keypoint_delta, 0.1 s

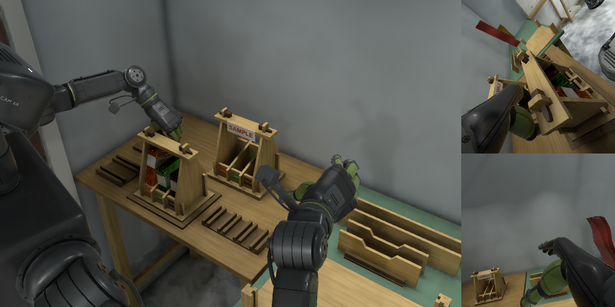R 120 581 689, -17 55 82, 84 -35 41, 96, tips 15 -12 123, 21 106 124, 4 106 125, -13 107 122, -28 104 102. L -213 882 1227, 9 99 13, -79 0 61, 15, tips 15 -26 124, 15 -68 125, 6 -44 66, -10 -40 58, -21 -41 53. Base. Camera 1027, -2 60 80, 100 4 0

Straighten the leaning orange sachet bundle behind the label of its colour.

R500500500500500500500500500 L498496499513499491489499509t501488496i502513497m500500498r500499498l500500499 B500500500
